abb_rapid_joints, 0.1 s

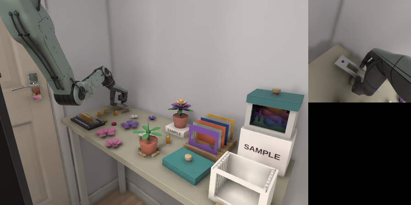R joints -74 23 79 -22 -72 38, 314 603 36, 0 0 -100, 79 61 0, 21, tips 23 28 129, 23 83 131, 8 54 77, -13 51 69. Torso joints 681. Base. Camera 347 -583 419, 16 94 -30, 98 -17 -1
MoveAbsJ [-73.9,22.6,78.9,-22.2,-71.5,37.9], vmax, fine, tool0;
g_MoveTo 21.1;
Set_thumb [22.8,28.2,129.5];
Set_index [23.2,83.1,130.7];
Set_middle [7.8,53.7,77.2];
Set_ring [-13.3,50.7,68.6];
Set_torso [680.6];
Set_base [0.0,0.0,0.0];

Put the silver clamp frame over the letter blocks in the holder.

MoveAbsJ [-75.2,20.1,87.2,-21.1,-79.0,36.5], vmax, fine, tool0;
g_MoveTo 5.9;
Set_thumb [23.8,48.2,121.4];
Set_index [26.1,64.1,122.6];
Set_ring [-13.3,50.7,68.5];
Set_base [0.2,0.0,0.0];
